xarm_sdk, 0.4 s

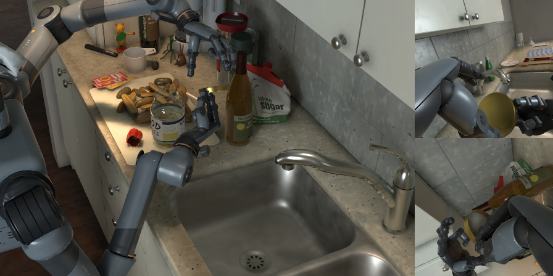R 567 1 1183, 24 62 75, 81 30 -51, 0, tips 17 40 123, 24 52 125, 6 54 124, -14 43 56. L 601 51 1224, -12 -56 -82, -60 70 -39, 96, tips 17 13 122, 29 -106 123, 6 -107 125, -13 -40 67. Camera -5 -1255 2075, 33 73 -60, 91 -41 1
right.set_servo_cartesian([567.1, 1.2, 1182.9, -34.4, -25.3, -53.4])
right.set_gripper_position(0)
right.move_thumb(16.8, 39.6, 122.7)
right.move_index(23.9, 52.4, 125.4)
right.move_middle(5.6, 53.8, 124.4)
right.move_ring(-13.5, 42.6, 56.2)
left.set_servo_cartesian([600.5, 50.6, 1224.5, -154.4, -24.8, -150.8])
left.set_gripper_position(850)
left.move_thumb(16.9, 13.1, 121.7)
left.move_index(29.1, -106.2, 123.3)
left.move_middle(5.6, -107.2, 124.6)
left.move_ring(-13.1, -40.3, 66.6)

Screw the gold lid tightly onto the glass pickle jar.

right.set_servo_cartesian([567.1, 1.1, 1183.0, -34.4, -25.3, -53.5])
right.set_gripper_position(4)
right.move_thumb(19.9, 53.8, 117.6)
right.move_index(22.9, 41.7, 121.3)
right.move_middle(5.6, 48.9, 122.0)
right.move_ring(-13.4, 42.2, 56.5)
left.set_servo_cartesian([600.6, 50.7, 1224.4, -154.5, -25.3, -150.8])
left.move_thumb(17.1, 13.2, 121.6)
left.move_index(29.5, -106.3, 123.3)
left.move_middle(5.6, -106.6, 124.5)
left.move_ring(-13.3, -40.2, 65.8)
